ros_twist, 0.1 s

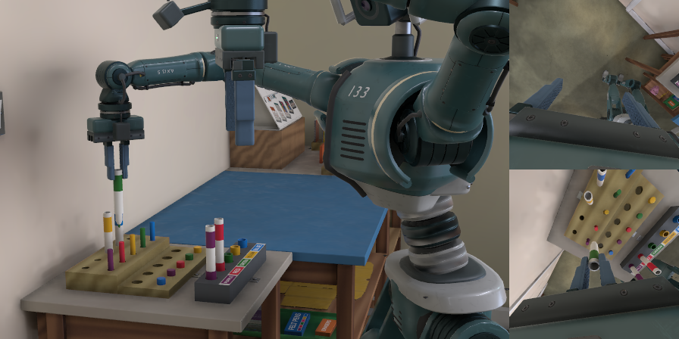R 546 -326 241, 1 0 -100, -92 -39 0, 18. L 358 402 436, 0 0 -100, 0 -100 0, 110. Base. Camera 451 1312 563, -12 -97 -19, -99 12 -1

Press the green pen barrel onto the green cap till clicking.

right_twist: {linear: {x: -0.232, y: 0.000, z: -0.019}, angular: {x: 0.00, y: 0.00, z: 0.00}}
right_gripper: {position: 0.000}
left_twist: {linear: {x: 0.000, y: 0.000, z: 0.000}, angular: {x: 0.00, y: 0.00, z: 0.00}}
left_gripper: {position: 0.110}
cmd_vel: {linear: {x: 0.000, y: 0.000}, angular: {z: 0.00}}
